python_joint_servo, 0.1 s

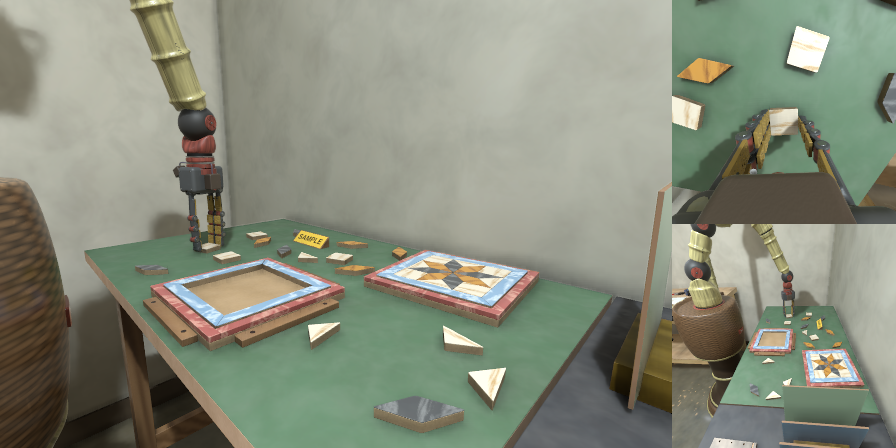R joints -30 24 39 91 1 24 97, 488 265 846, 0 1 -100, -93 -38 0, 44. Torso joints 288. Camera 206 -588 1059, 62 76 -20, 78 -63 0
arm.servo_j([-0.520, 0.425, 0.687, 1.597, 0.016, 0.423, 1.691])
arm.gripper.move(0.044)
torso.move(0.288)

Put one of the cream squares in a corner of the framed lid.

arm.servo_j([-0.521, 0.418, 0.685, 1.601, 0.016, 0.428, 1.692])
arm.gripper.move(0.041)
